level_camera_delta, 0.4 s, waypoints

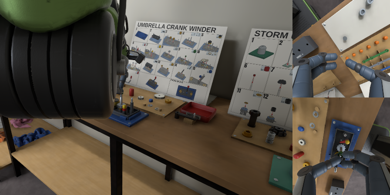R -76 223 597, 3 100 1, -26 2 -97, 1, tips 0 -10 130, 12 11 131, -12 7 130. L -359 192 862, 0 100 0, -30 0 95, 17, tips 0 18 129, 12 -17 131, -12 -17 131. Base. Camera 302, 2 37 93, 100 -5 0

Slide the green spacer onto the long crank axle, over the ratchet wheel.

R500534500500500500499t500501499i500497499m500500500 L500500500500500500499t500499500i500500500m500500500 B500500500
